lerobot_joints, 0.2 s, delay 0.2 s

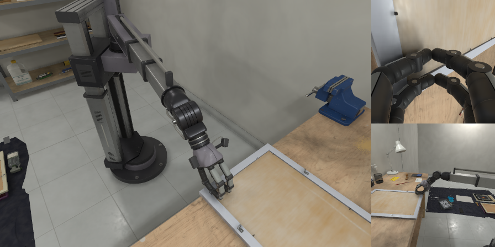R joints 57 173 173 11 -47 -17, 617 -815 36, 49 -49 -72, 51 -51 69, 0, tips 18 -7 146, 18 5 146, -18 8 146, -18 -5 145. Torso joints 763. Camera 561 -1207 635, -10 75 -66, 99 13 0
{"j1.pos": 57.2, "j2.pos": 172.9, "j3.pos": 172.9, "j4.pos": 11.4, "j5.pos": -47.3, "j6.pos": -16.7, "grip.pos": 0, "thumb_x.pos": 18.4, "thumb_y.pos": -7.5, "thumb_z.pos": 146.0, "index_x.pos": 18.4, "index_y.pos": 5.4, "index_z.pos": 146.3, "middle_x.pos": -18.4, "middle_y.pos": 7.9, "middle_z.pos": 146.1, "ring_x.pos": -18.4, "ring_y.pos": -5.3, "ring_z.pos": 144.5, "t1.pos": 762.9}

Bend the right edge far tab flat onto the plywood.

{"j1.pos": 57.2, "j2.pos": 177.8, "j3.pos": 177.8, "j4.pos": 10.6, "j5.pos": -49.2, "j6.pos": -16.0, "grip.pos": 0, "thumb_x.pos": 18.4, "thumb_y.pos": -5.4, "thumb_z.pos": 144.2, "index_x.pos": 18.4, "index_y.pos": 2.2, "index_z.pos": 144.1, "middle_x.pos": -18.4, "middle_y.pos": 4.3, "middle_z.pos": 144.6, "ring_x.pos": -18.4, "ring_y.pos": -4.2, "ring_z.pos": 144.2, "t1.pos": 761.3}
